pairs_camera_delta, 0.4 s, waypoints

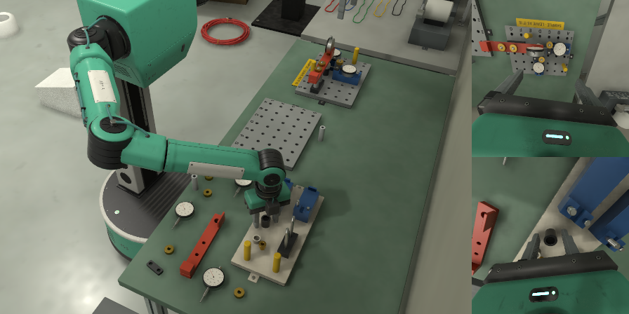R 81 173 1231, 0 71 71, 95 -23 23, 46. L 393 -524 1593, 0 71 71, 53 -60 60, 110. Base. Camera 1028, 0 -71 -71

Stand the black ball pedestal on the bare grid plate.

R: position x=+0 y=+0 z=+0 grip=-31 | L: position x=+0 y=+0 z=+0 rotation rx=+0.1 ry=+0.0 rz=+0.0 | base forward=+0 left=+0 turn_left=+0.0
